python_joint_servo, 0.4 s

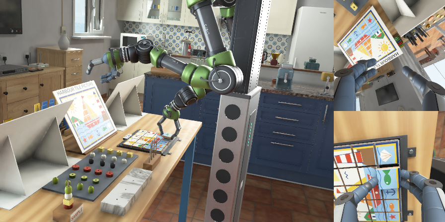R joints -47 -34 102 -42 -39 -116, 250 -115 44, 6 1 -100, -98 -16 -7, 45, tips 0 -32 145, 12 30 146, -12 30 146. L joints -3 -35 141 -51 -45 -89, 432 263 366, 75 -3 -66, 39 82 42, 53, tips 0 36 145, 12 -35 147, -12 -34 146. Torso joints 813. Base. Camera -377 1320 588, 40 -88 -26, -90 -43 9
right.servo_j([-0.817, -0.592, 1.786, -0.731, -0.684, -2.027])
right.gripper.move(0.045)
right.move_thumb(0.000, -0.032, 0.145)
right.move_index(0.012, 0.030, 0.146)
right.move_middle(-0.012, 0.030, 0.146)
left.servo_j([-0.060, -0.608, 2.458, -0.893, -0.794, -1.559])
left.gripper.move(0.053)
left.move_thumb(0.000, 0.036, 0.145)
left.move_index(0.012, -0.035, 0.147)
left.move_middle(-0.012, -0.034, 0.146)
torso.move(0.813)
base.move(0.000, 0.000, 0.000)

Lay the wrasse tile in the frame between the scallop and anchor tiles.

right.servo_j([-0.802, -0.579, 1.740, -0.735, -0.642, -2.010])
right.gripper.move(0.030)
right.move_thumb(0.000, -0.027, 0.144)
right.move_index(0.012, 0.026, 0.146)
right.move_middle(-0.012, 0.027, 0.146)
left.gripper.move(0.054)
left.move_index(0.012, -0.036, 0.146)
